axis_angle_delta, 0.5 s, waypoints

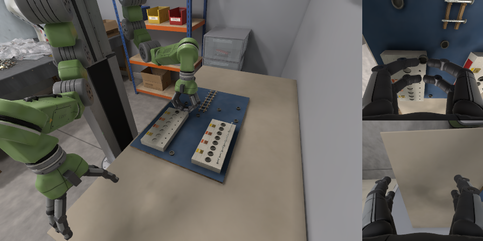R 403 -502 91, 18 0 -98, 0 100 0, 126, tips 18 -74 147, 18 74 147, -18 74 147, -18 -74 147. L 444 -18 55, 1 -17 -99, 100 1 1, 13, tips 18 15 130, 18 -14 130, -18 -9 128, -18 9 128. Base. Camera 708 -557 516, -35 67 -66, 90 44 -3

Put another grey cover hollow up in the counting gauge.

right position: 0.0 0.0 0.0
left position: -4.0 -4.3 -0.9; rotation: -0.62 0.78 -0.13 0.6; gripper: 0.0; thumb: 0.0 -0.4 -0.2; index: 0.0 0.4 -0.1; middle: 0.0 0.0 0.1; ring: 0.0 0.1 0.1
base: 0.0 0.0 0.0
